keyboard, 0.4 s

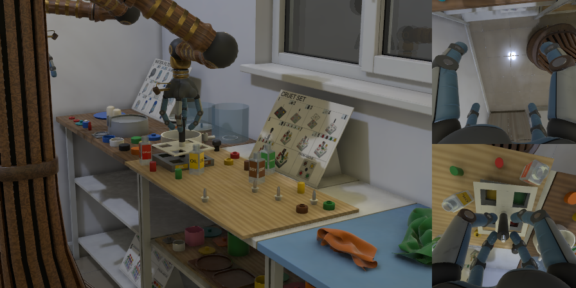R -128 540 2349, 0 100 0, 10 0 99, 48, tips 0 -34 178, 34 0 179, 0 34 179, -33 0 178. L -772 389 2687, 0 100 0, 94 0 -33, 195, tips 0 110 179, 110 0 179, 0 -110 179, -110 0 179. Base. Camera 698, 0 25 97, 100 0 0

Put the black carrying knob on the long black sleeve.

R> d2 r51 w3 q1
